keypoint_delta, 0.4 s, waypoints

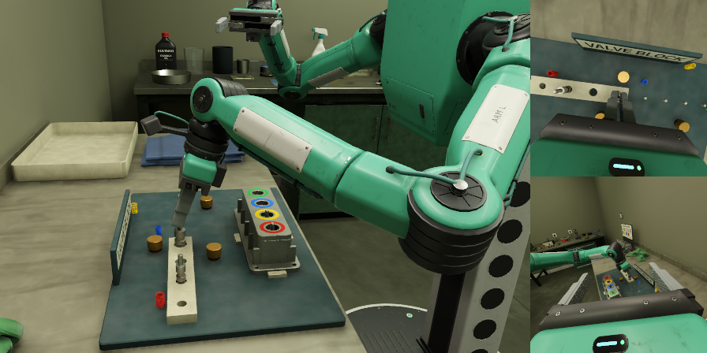R -40 62 1041, -16 13 -98, -99 -1 16, 110. L -134 347 686, -34 94 -6, -15 1 99, 6. Camera 424, 1 36 93, 100 -3 0

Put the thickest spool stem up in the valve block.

R500500500 L500475499501500496499500508
